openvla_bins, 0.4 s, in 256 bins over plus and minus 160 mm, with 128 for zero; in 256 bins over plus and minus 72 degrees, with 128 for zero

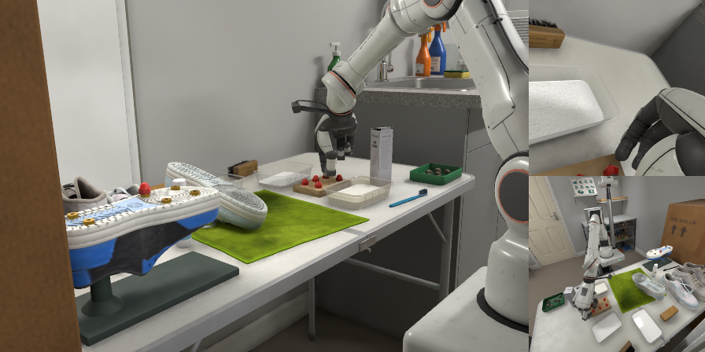R 171 -1 1406, 4 97 24, -2 -24 97, 9, tips 24 45 155, 25 89 157, 9 62 105, -14 57 93, -30 55 85. Base. Camera 1072, -3 -97 -24

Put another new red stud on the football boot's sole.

128 131 129 128 128 128 16 128 128 128 128 128 128 128 128 128 128 128 128 128 128 128 128 128 128
